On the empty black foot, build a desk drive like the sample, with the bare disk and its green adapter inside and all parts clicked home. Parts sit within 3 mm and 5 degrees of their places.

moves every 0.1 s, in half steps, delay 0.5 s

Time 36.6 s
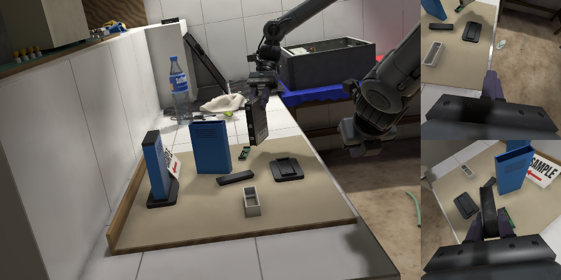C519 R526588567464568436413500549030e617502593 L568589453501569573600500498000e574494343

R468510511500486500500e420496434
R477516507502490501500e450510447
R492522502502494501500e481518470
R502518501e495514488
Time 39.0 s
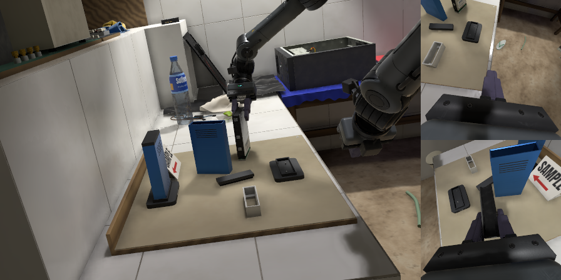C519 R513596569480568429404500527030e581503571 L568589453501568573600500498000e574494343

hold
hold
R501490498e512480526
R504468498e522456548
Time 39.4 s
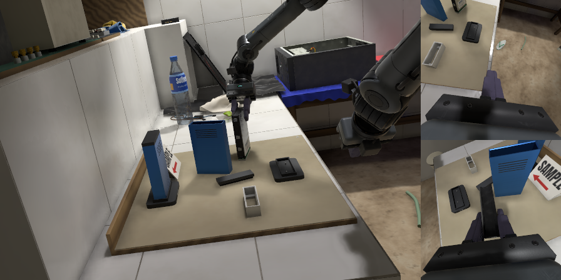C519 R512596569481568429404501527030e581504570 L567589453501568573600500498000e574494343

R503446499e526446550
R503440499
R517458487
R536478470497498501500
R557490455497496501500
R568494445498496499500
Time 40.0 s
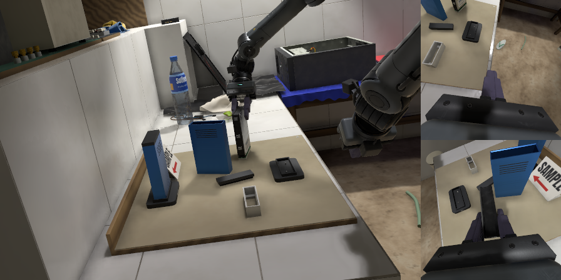C519 R513594569481568429404500527030e583499576 L568589452501569573600500498000e574494343

R571496442498496499500
R571496440497496501500
R573496439497496501500
R575496440497496501500
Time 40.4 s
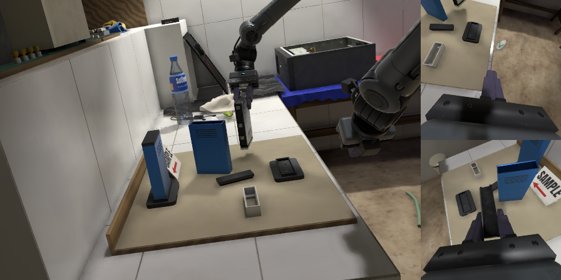C519 R517585565481568429403500526030e592490586 L567589453501568573600500498000e574494343

R571496442498496499500
R567496447498494499500
R551496458
R535498472
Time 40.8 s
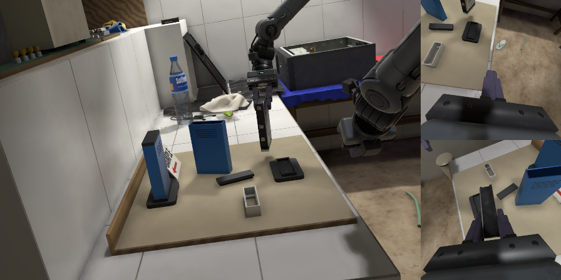C519 R533585552483568429403500524030e606486595 L568589453501568573600500498000e574494343

R518498485
hold
hold
hold
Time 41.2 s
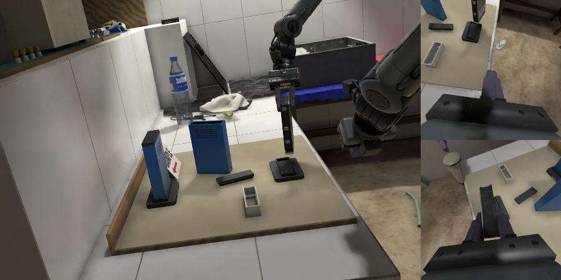C519 R549585539485568428402500520030e616484599 L568589453501568573600500498000e574494343

hold
hold
hold
hold
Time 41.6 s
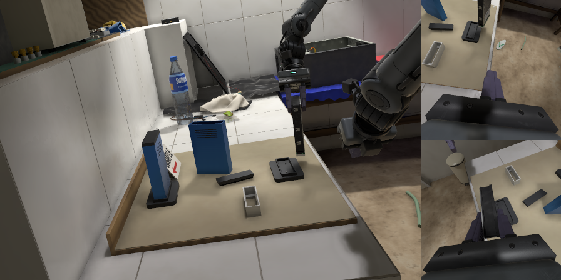C519 R554585535486568428402500520030e618483599 L568589453501569573600500498000e574494343

R484496488499494502500
R467496473499486502500
R451496461500482500500
R444498457500480500500
R453504462499484502500
R469514474499490502500
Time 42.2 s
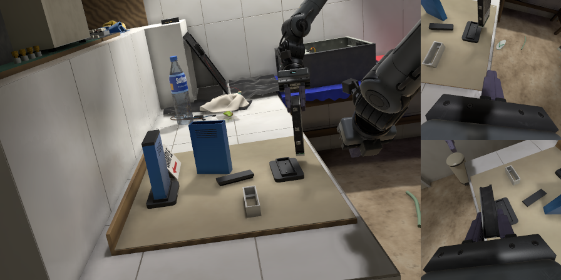C519 R554585535486568428402500520030e618483599 L568589453501568573600500498000e574494343

R486524489498494499500
R495526497
R499516502500500500500
hold
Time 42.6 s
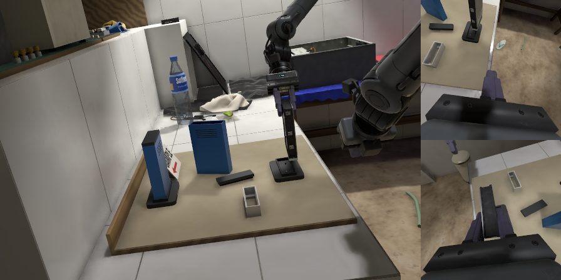C519 R544585528495568427400500507030e606487594 L568589453501569573600500498000e574494343

hold
hold
hold
R497500501
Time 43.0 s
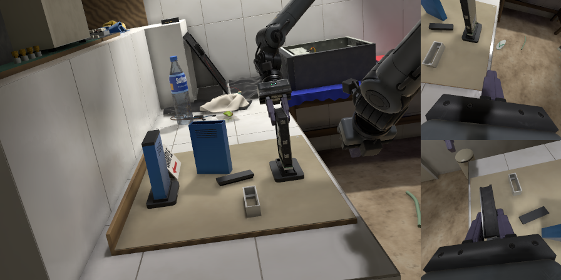C519 R540590524499568426400500502030e598492590 L568589453501569573600500498000e574494343

R497504501
R500508500
R500508500
R500504500
R498502499
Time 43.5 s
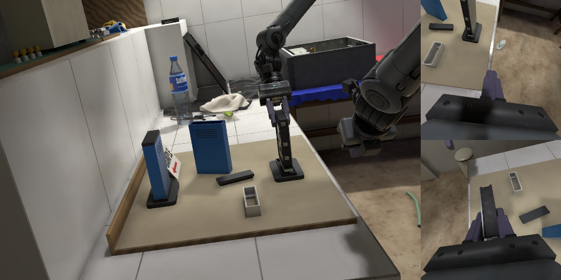C519 R540590524499568427400500502030e598492590 L568589453501568573600500498000e574494343

hold
hold
hold
R500504500
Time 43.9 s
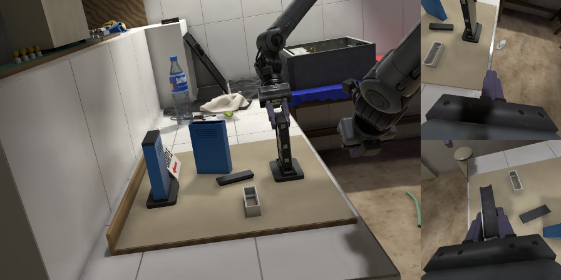C519 R540592524499568427400500502030e598493589 L568589453501568573600500498000e574494343

R500508500
R500508500
hold
hold
R501502498
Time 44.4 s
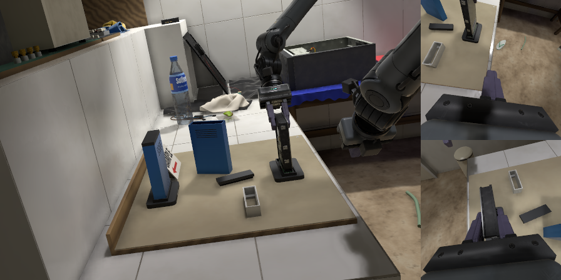C519 R540593524499568427400500502030e597493589 L568589453501568573600500498000e574494343

R501496498
R501492498
R498490499
hold
hold
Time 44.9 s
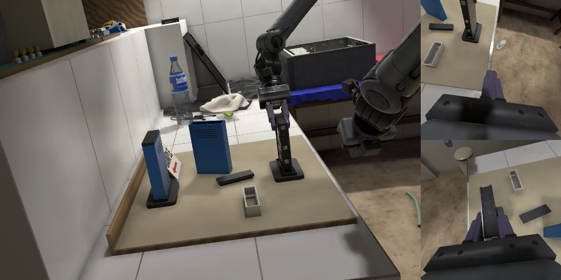C519 R540593524499568427400500501030e597493588 L568589453501568573600500498000e574494343

hold
R499494502
hold
R499498502
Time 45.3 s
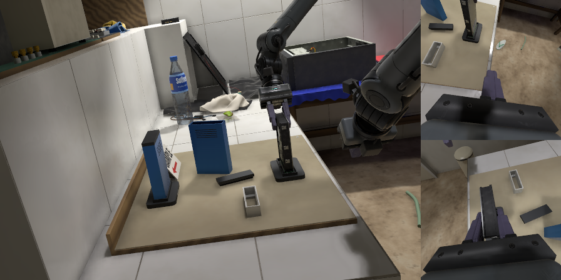C519 R540593524499568427400500502030e597493589 L568589453501569573600500498000e574494343

R499502502
R499502502
hold
hold
R500500500500500500540
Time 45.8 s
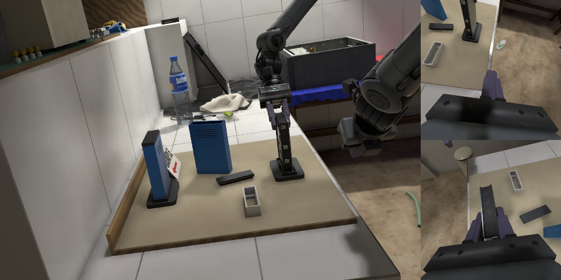C519 R540593524499568427400500502030e597493589 L568589453501569573600500498000e574494343

R500500500500500500540
R499500502500500500540
R499500502500500500540
R500500500500500500540
R500500500500500500539
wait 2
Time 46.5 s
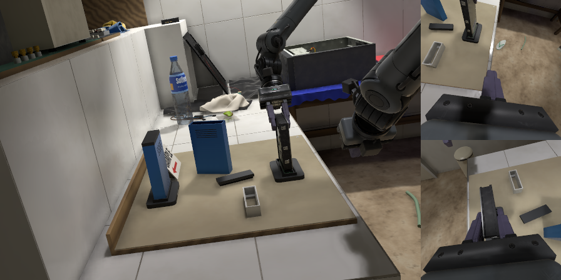C519 R540593524499568427400500501030e597493589 L568589453501568573600500498000e574494343

hold
hold
hold
hold
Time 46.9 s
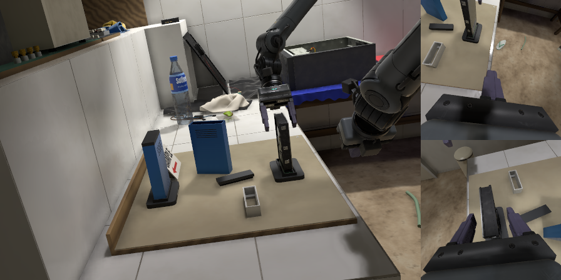C519 R539593524499568427400500502073e597493589 L568589453501568573600500498000e574494343

R501498503
R501482514
R500464531
R501452542
R499450544
R492454537500508500500
R484462528500518500500
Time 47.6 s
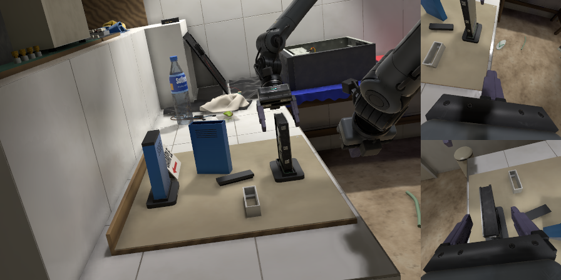C519 R540593524499568427400500501086e597493589 L568589453501569573600500498000e574494343

R479476516498526499500
R472484504498530499500
R468490499500534500500
R465492500502536501500
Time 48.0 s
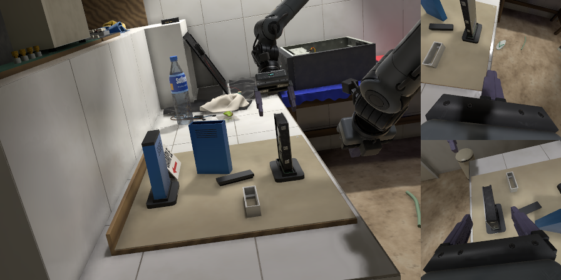C519 R539582533498568427400500503086e601487593 L568589453501568573600500498000e574494343

R468490499500536500500
R468490499500536500500
R468492499499536502500
R467494501499536502500
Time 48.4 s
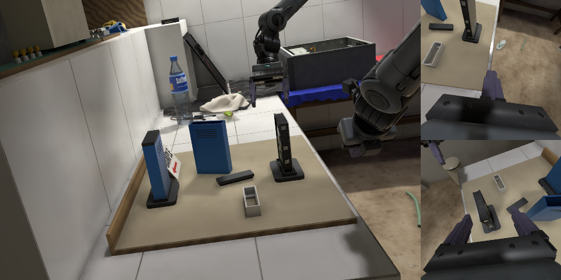C519 R534577536483568428403500523086e608485596 L568589453501568573600500498000e574494343

R468494502500536500500
R469494500500534500500
R469498500500534500500e494500499
R469498500500536500500
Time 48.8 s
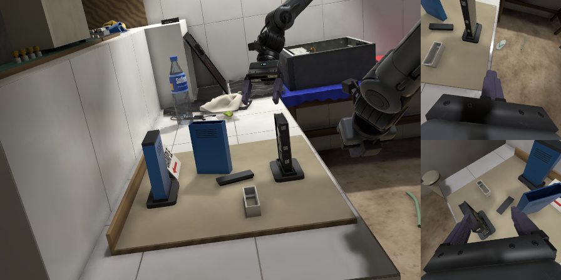C519 R527575536467568435411500546086e612484598 L568589453501568573600500498000e574494343

R468498502502536501500
R471500501502534501500
R471502501500534500500
R471502501500536500500
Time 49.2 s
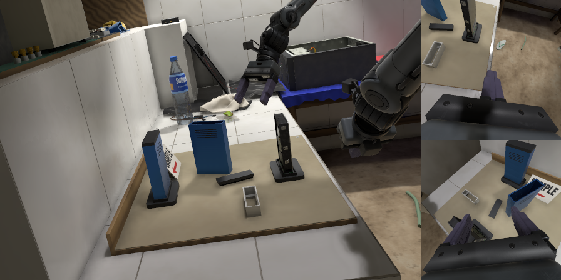C519 R520574536450568446427500568086e614485598 L568589453501568573600500498000e574494343

R470504503500536500500
R470506503500536500500
R472506504500536500500
R473506503502534501500
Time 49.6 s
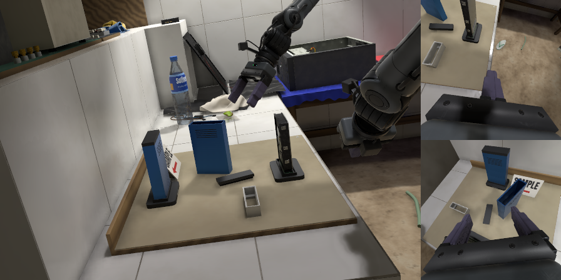C519 R512574537436568464451500587086e612486597 L568589453501569573600500498000e574494343

R473508503502534501500
R473508503500536500500
R473508503500536500500
R473508503500536500500
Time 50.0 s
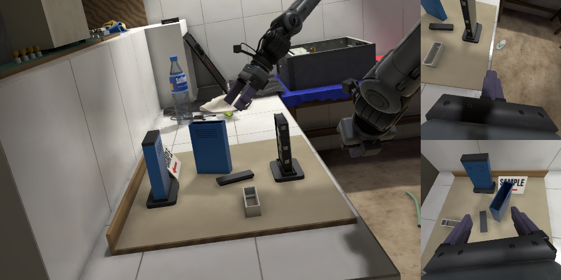C519 R506575537429568483477500597086e607490594 L568589453501569573600500498000e574494343

R476508502500534500500
R478508501500532500500
R482506503501526498500
R487504502501518498500
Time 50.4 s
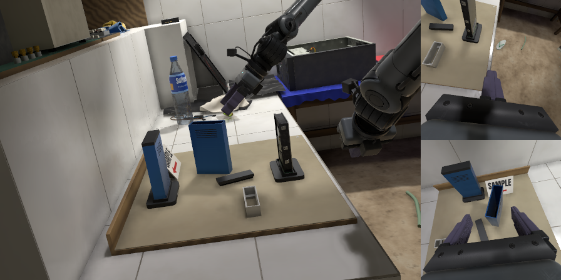C519 R500576538427568503504500600086e601495590 L568589453501569573600500498000e574494343

R495502501500510500500
hold
hold
hold
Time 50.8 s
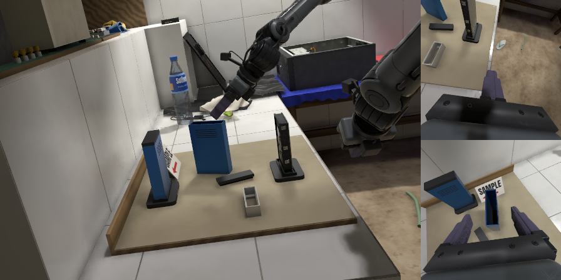C519 R494578539430568521529501596086e593501583 L568589453501569573600500498000e574494343

hold
hold
hold
hold
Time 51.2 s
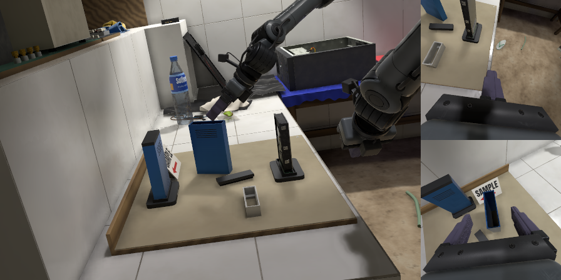C519 R493579539432568526535500594086e591504580 L568589453501568573600500498000e574494343

R485516505
R473532510
R468540511
R465542512
R468538511
R471534510
R476528509
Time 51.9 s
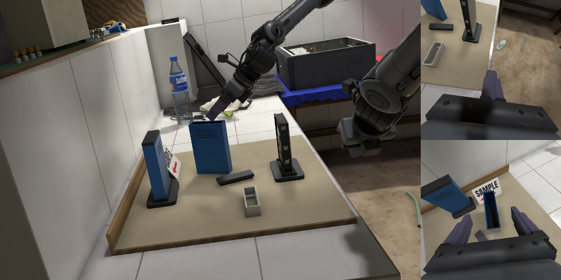C519 R492580539432568526535500594086e590504579 L568589453501568573600500498000e574494343

R483520506
R492510505
hold
hold
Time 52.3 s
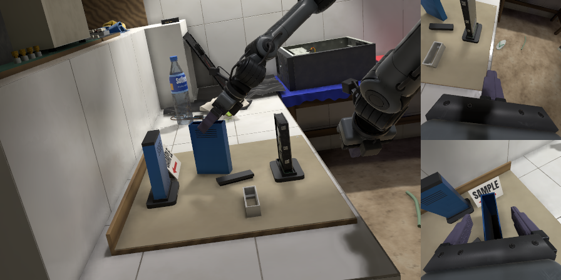C519 R484589542432568526535500594086e586507574 L568589453501569573600500498000e574494343

hold
hold
R501502498
hold
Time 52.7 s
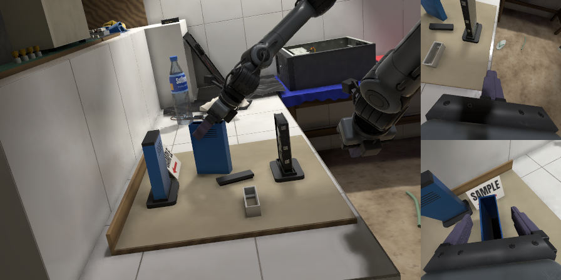C519 R480593543432568525535500594086e584509570 L567589453501569573600500498000e574494343

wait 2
R500500500502500501460
R500500500502500501460
R500500500500500500460
hold
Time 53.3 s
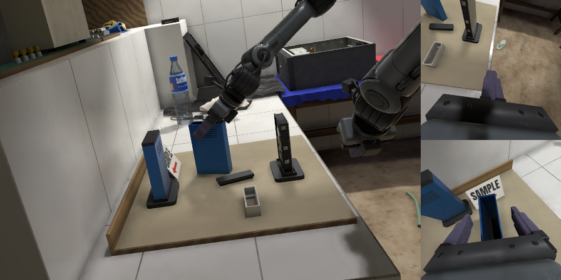C519 R481594543432568525535500594086e584509570 L568589453501568573600500498000e574494343

hold
R500500500500500500460
R500500500500500500460
R500500500500500500460
R500500500500500500460
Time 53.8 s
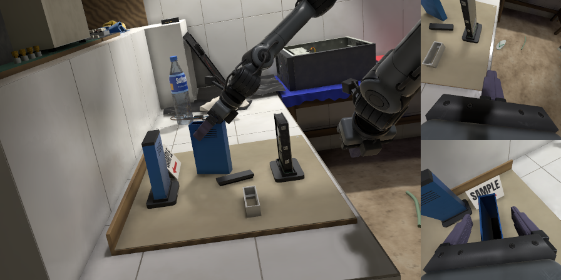C519 R481594543431568526535500594086e584509570 L568589453501568573600500498000e574494343

R500500500500500500460
R500500500500500500461
hold
hold
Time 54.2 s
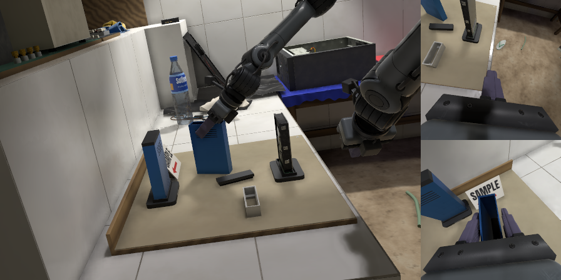C519 R481594543431568526535500594046e584509570 L568589453501568573600500498000e574494343

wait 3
R500482500e498486508
R500464500
R497448501
R499442502
R500448500
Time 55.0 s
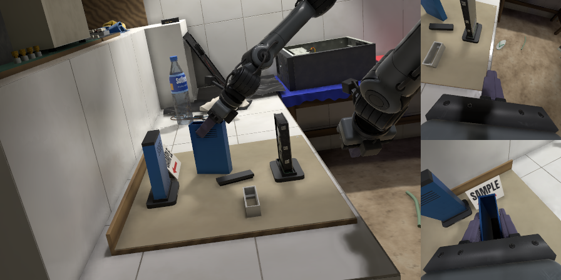C519 R481594543431568526535500594038e584509570 L568589453501568573600500498000e574494343

R498462499
R498480499
hold
hold
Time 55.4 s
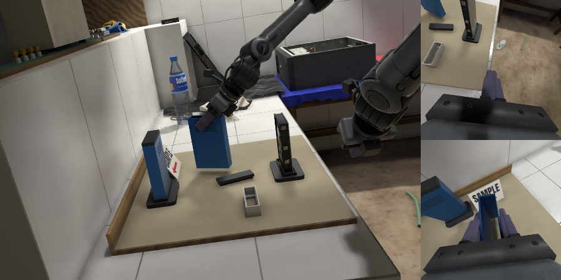C519 R481587543431568526535500594038e584506573 L568589453501568573600500498000e574494343

R514488497500490500500
R527474493500482500500
R543462495500474500500
R552456491500468500500
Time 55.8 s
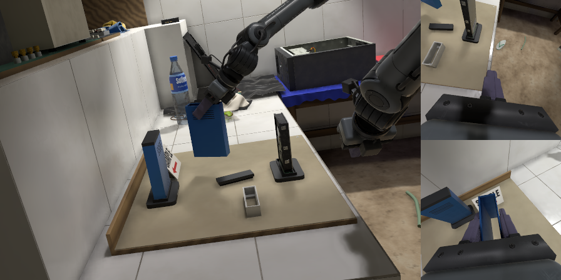C519 R481579543431568526535500594038e585503575 L568589453501568573600500498000e574494343

R556452489500464500500
R557450487500464500500
R557448487500464500500
R557448487500464500500
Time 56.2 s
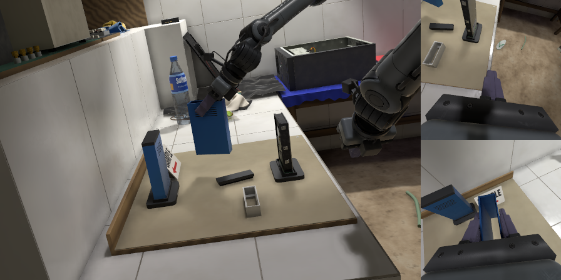C519 R484576542430568521529500596038e588501579 L567589453501568573600500498000e574494343

R559450486500464500500
R559452486500462500500
R558458488500462500500
R558464488500464500500
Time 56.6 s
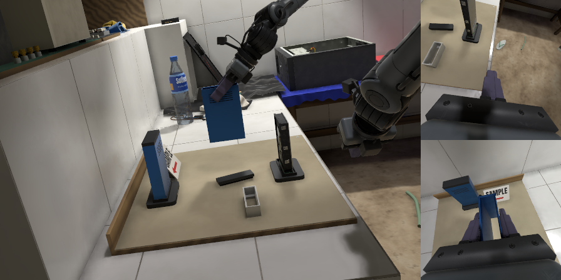C519 R496566540427568502503500600038e600492591 L568589453501568573600500498000e574494343

R561468487500464500500
R561474487498464499500
R561480487498464499500
R562486490500464500500
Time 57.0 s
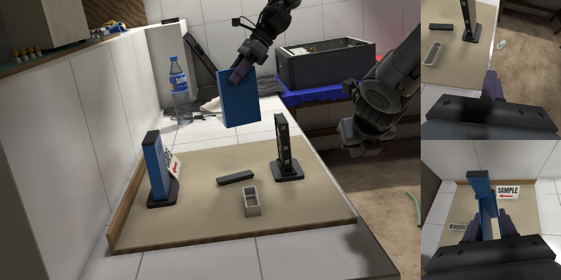C519 R509555537429568482475499597038e613482598 L568589453501568573600500498000e574494343

R562492490500464500500
R563494488500462500500
R562496490500462500500
R562498490500464500500
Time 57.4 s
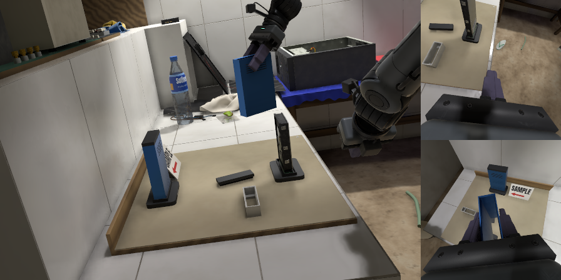C519 R523548534437568463450500586038e625475602 L568589453501568573600500498000e574494343

R563500491500464500500
R563500491498464499500
R563500491498466499500
R558500493500468500500
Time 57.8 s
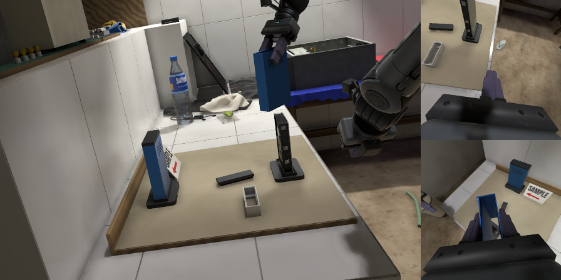C519 R537545532449568447428500569038e634470603 L568589453501568573600500498000e574494343

R545500494500474500500
R533500496500480500500
R517500499
hold
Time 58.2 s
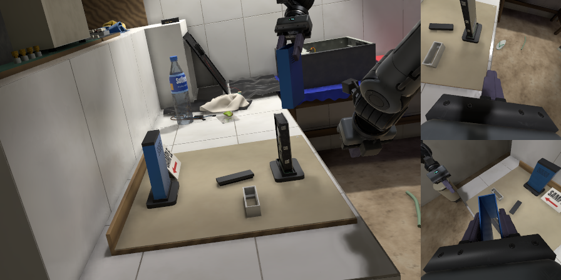C519 R549545530464568436413500549038e639467603 L568589453501568573600500498000e574494343

hold
R500498500
hold
hold
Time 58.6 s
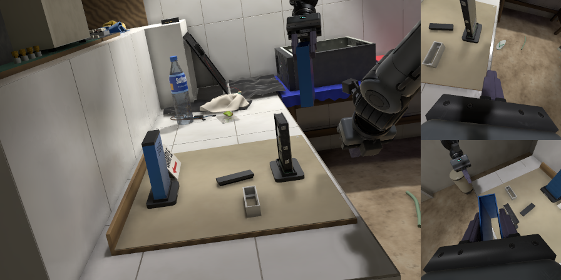C519 R562545528480568429404500528038e641465603 L568589453501568573600500498000e574494343

hold
R500500500500498500500
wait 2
R480498490500494500500
R457498479500488500500
R433498467500480500500
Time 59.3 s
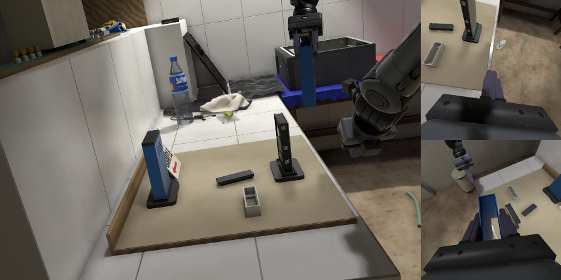C519 R563545528480568429404500527038e641465603 L568589453501568573600500498000e574494343

R421500460502476501500e392552487
R425500462502476501500
R438502468500480500500
R461516479500488500500
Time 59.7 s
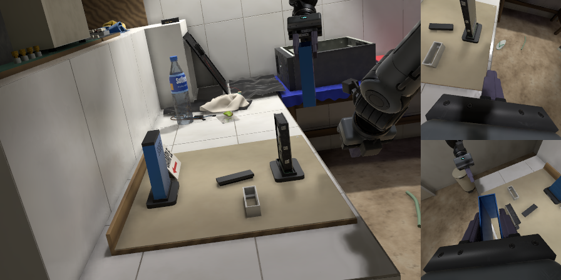C519 R562545528481568429403500525038e639466603 L568589453501568573600500498000e574494343

R482524492502494501500
R494518499
R500506500500500500500
hold
